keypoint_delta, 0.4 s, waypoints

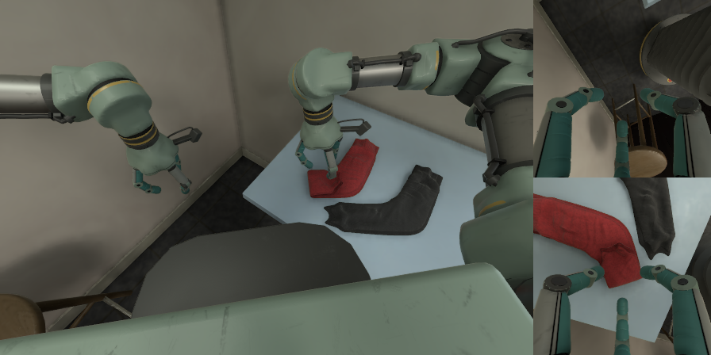R 152 447 340, 28 95 -12, -71 12 -70, 59, tips 0 -37 147, 32 19 146, -32 19 146. L -227 433 275, -1 100 0, 86 0 -52, 60, tips 0 38 147, 33 -19 147, -33 -19 147. Base. Head -8 56. Camera 1364, 0 83 55, 100 0 0

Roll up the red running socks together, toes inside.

R452511491535470535564492506t500499500i500500500m500500500 L500500500500500500500500500t500500500i500500500m500500500 B500500500 E499500
